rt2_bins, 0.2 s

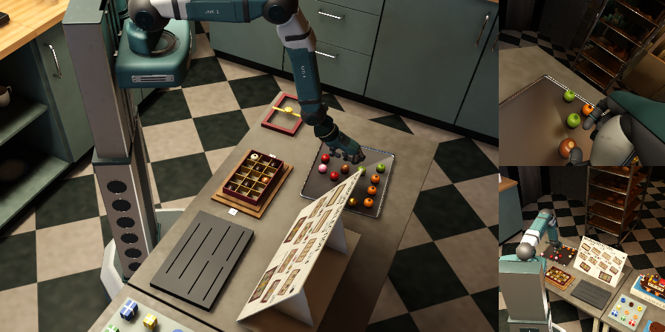R 634 -105 57, 9 17 -98, 89 -46 0, 19, tips 17 23 106, 17 71 108, 6 43 74. Base. Camera 228 -1265 1231, 6 70 -71, 100 -6 2

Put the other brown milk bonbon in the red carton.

0 129 128 124 128 128 128 205 128 128 128 128 128 128 128 128 128 128 128 128
